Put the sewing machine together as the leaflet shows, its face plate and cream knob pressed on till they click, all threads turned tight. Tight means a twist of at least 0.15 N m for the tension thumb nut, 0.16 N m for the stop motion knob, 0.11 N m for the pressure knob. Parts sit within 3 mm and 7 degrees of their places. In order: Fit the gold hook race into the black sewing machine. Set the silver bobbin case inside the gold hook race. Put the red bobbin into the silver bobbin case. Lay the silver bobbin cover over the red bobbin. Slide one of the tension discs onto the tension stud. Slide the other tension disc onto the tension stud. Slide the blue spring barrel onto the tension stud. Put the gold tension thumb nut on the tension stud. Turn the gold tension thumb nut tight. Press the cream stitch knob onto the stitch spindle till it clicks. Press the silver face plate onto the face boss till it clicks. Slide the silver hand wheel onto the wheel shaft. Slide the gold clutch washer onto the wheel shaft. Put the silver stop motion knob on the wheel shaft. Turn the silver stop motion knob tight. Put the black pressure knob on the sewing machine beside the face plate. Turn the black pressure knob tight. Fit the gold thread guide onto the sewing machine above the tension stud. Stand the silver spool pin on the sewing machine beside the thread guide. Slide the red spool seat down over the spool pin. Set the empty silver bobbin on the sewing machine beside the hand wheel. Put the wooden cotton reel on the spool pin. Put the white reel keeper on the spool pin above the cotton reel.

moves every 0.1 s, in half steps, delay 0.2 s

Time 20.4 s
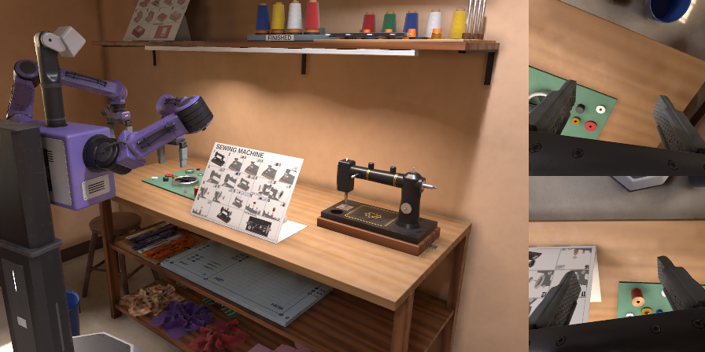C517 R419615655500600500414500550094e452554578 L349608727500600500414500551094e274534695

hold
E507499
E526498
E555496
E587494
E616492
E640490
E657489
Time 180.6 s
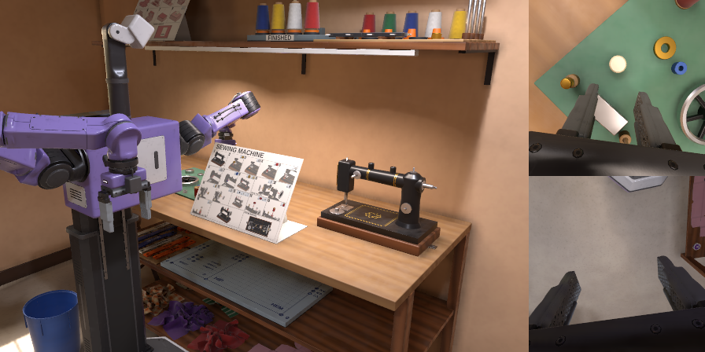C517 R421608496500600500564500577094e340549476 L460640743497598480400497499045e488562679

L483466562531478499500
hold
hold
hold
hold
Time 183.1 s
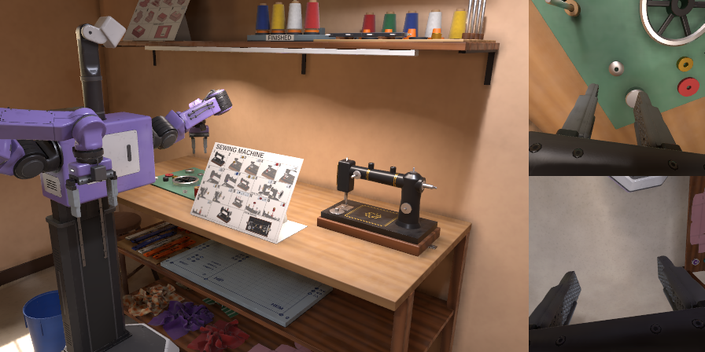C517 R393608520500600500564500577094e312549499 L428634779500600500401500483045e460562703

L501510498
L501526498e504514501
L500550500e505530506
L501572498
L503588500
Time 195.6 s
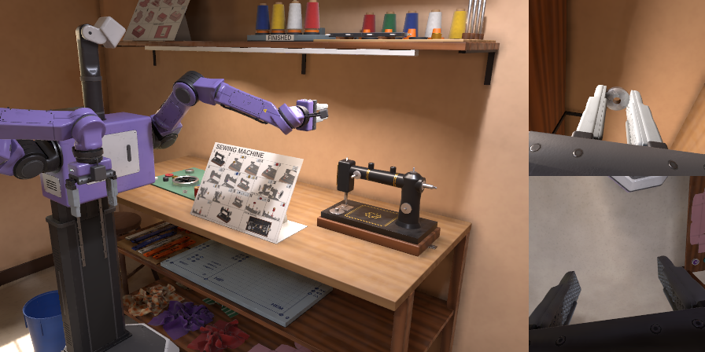C517 R393608519500600500564500577094e312549499 L556558619565500576500600500027e445539610

B540500500
B548500500
B549500500
B541500500
B525500500
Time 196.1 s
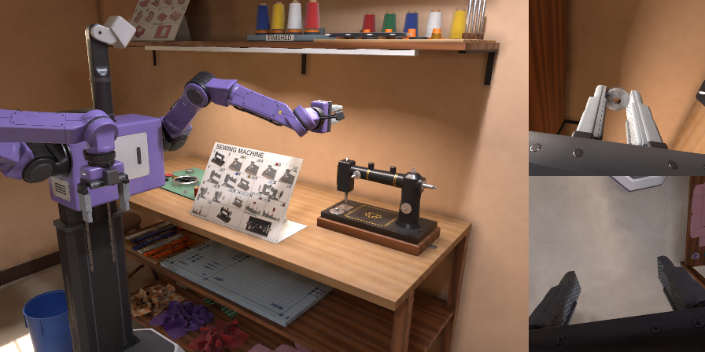C517 R410609505500600500564500577094e326549487 L573559604565500576500600500027e460539598

hold
hold
hold
hold
hold
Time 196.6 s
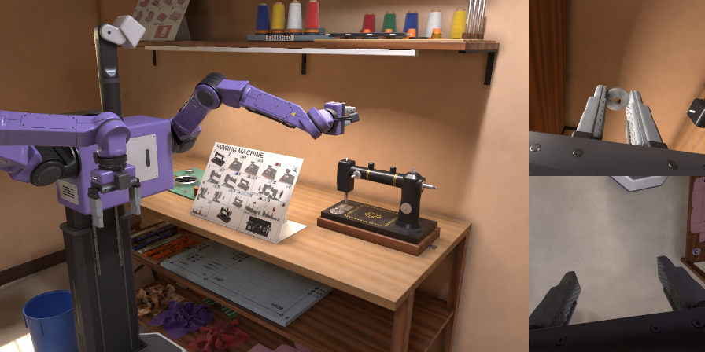C517 R412608503500600500564500577094e331549483 L574557604565500576501600500027e465539594

hold
hold
hold
hold
hold
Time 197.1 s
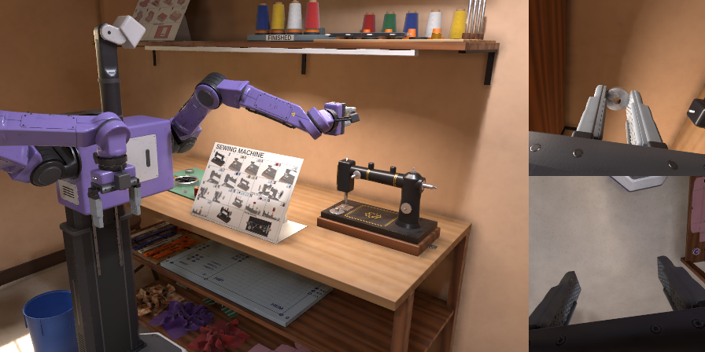C517 R412608503500600500564500577094e331549483 L575558603565500576500600500027e465539594

hold
hold
hold
hold
hold
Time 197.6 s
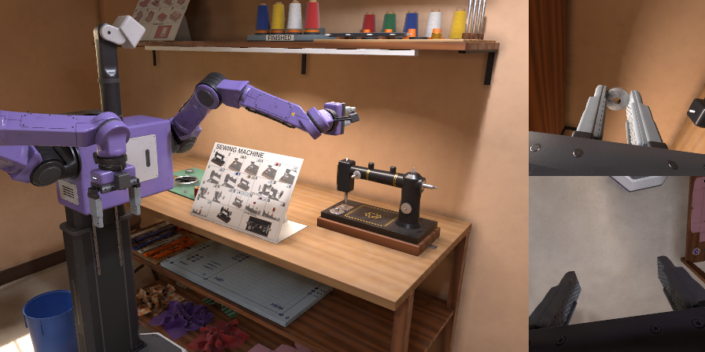C517 R413608503500600500564500577094e331549483 L575558603565500576500600500027e465539594

hold
L500512500
L499530502
L499560502
L500586500
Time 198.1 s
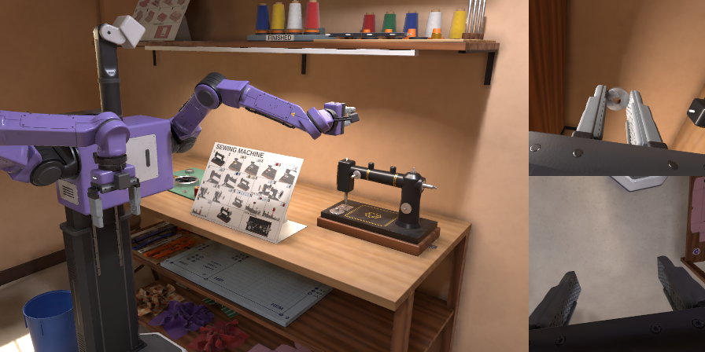C517 R413608503500600500564500577094e331549483 L575559603565500576500600500027e465539594

L502610501
L502622501
L500628503
L499628502
L499630502
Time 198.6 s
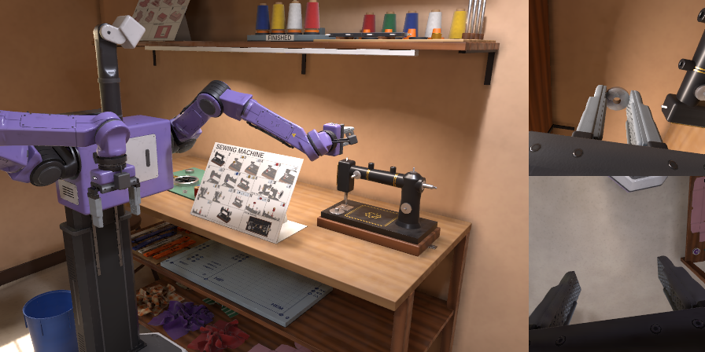C517 R413608503500600500564500577094e331549483 L575579603565500576500600500027e468547589

L499630502
L499626502
L500618503
L500596503
L499572502
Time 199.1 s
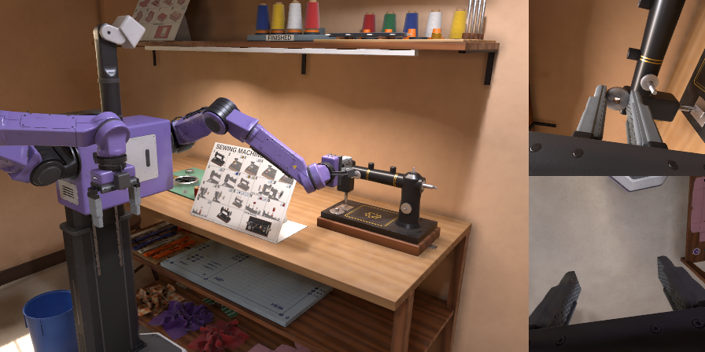C517 R413608503500600500564500577094e331549483 L575604603565500576500600500027e472560585

L499542502
hold
hold
hold
hold
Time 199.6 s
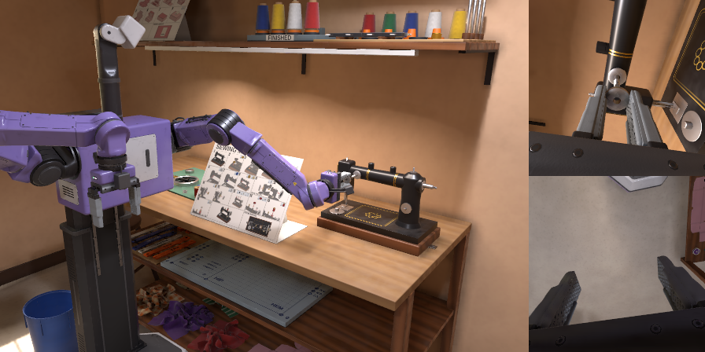C517 R413608503500600500564500577094e331549483 L575613604565500576500600500027e474566584

hold
hold
hold
L503498502
L508498509
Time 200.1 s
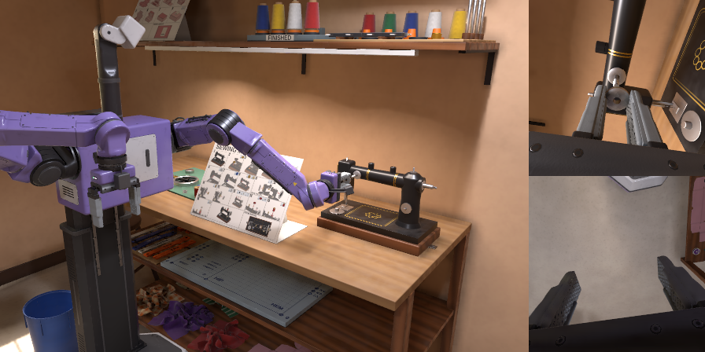C517 R413608503500600500564500577094e331549483 L575613604565500576500600500027e474566584

L515498514502500501500
L520500520
L518500519
L515500517
hold
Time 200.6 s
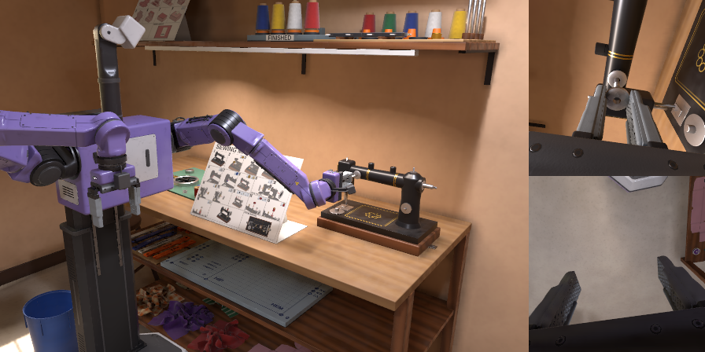C517 R413608503500600500564500577094e331549483 L578613606565500576500600501027e476566586

hold
hold
hold
hold
hold
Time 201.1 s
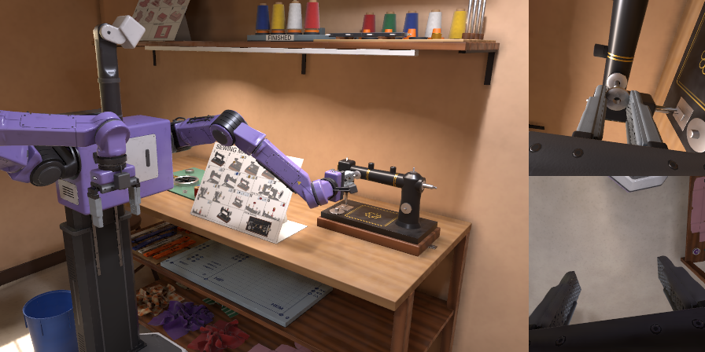C517 R413608503500600500564500577094e331549483 L579613607565500576500600501027e477566586

hold
hold
hold
hold
hold
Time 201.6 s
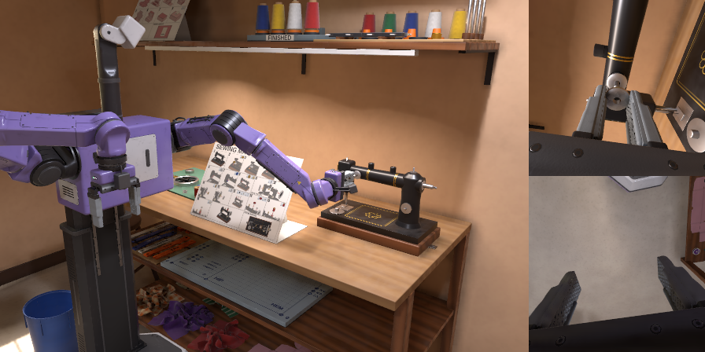C517 R413608503500600500564500577094e331549483 L579613607565500576500600501027e477566586

hold
hold
L500498503
L504498505498500499500
L507498508
